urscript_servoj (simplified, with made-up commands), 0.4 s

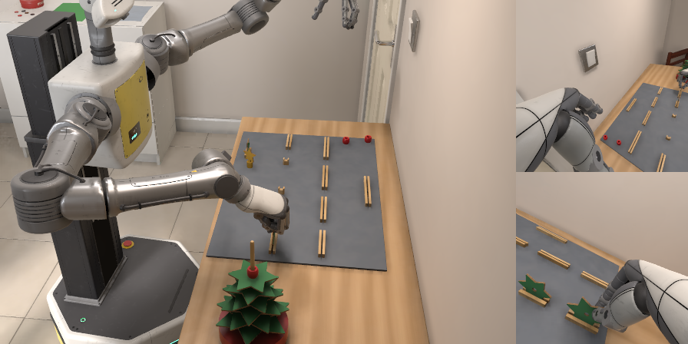R joints 56 93 -54 109 -94 46 -144, 584 -341 71, 6 21 -98, 100 6 7, 0, tips 18 45 134, 18 57 135, 7 47 76, -11 44 68. L joints 77 66 -18 81 106 -100 19, 639 331 350, -22 -37 -90, -86 52 0, 104, tips 9 10 133, 25 -112 135, 6 -113 135, -11 -113 131. Torso joints 531. Base. Camera 749 -1334 893, -16 82 -55, 98 19 -1
right: servoj([0.9819, 1.6295, -0.9384, 1.9073, -1.6435, 0.7995, -2.5049])
right: rq_move(255)
right: set_thumb([0.018, 0.045, 0.134])
right: set_index([0.018, 0.057, 0.135])
right: set_middle([0.007, 0.047, 0.076])
right: set_ring([-0.011, 0.044, 0.068])
left: servoj([1.3377, 1.1541, -0.3161, 1.4143, 1.8518, -1.7434, 0.3394])
left: rq_move(0)
left: set_thumb([0.009, 0.010, 0.133])
left: set_index([0.025, -0.112, 0.135])
left: set_middle([0.006, -0.113, 0.135])
left: set_ring([-0.011, -0.113, 0.131])
set_torso([0.531])
set_base([0.000, 0.000, 0.0000])

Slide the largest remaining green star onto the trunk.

right: servoj([0.9974, 1.6551, -0.9180, 1.8882, -1.5625, 0.8428, -2.4804])
right: set_thumb([0.020, 0.071, 0.122])
right: set_index([0.023, 0.032, 0.122])
right: set_middle([0.007, 0.047, 0.071])
right: set_ring([-0.011, 0.045, 0.063])
left: servoj([1.3381, 1.1542, -0.3163, 1.4151, 1.8517, -1.7437, 0.3400])
left: set_middle([0.007, -0.113, 0.135])
